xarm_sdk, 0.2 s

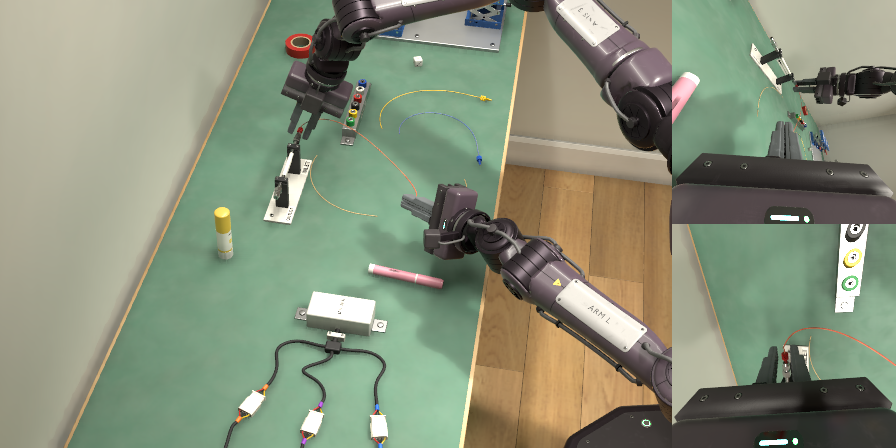R 394 -731 63, 24 -23 -94, -66 67 -33, 17. L 358 -450 81, 10 -96 -26, -40 -27 88, 0. Camera 1205 608 1305, -40 -61 -69, -83 55 0
right.set_servo_cartesian([393.9, -730.8, 62.9, -160.7, 0.4, -135.2])
right.set_gripper_position(132)
left.set_servo_cartesian([358.3, -449.8, 81.2, 106.2, -24.1, -0.8])
left.set_gripper_position(0)

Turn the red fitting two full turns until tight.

right.set_servo_cartesian([394.2, -730.1, 62.9, -153.4, 0.1, -134.9])
left.set_servo_cartesian([358.7, -449.0, 80.8, 106.2, -24.1, -0.9])
left.set_gripper_position(23)
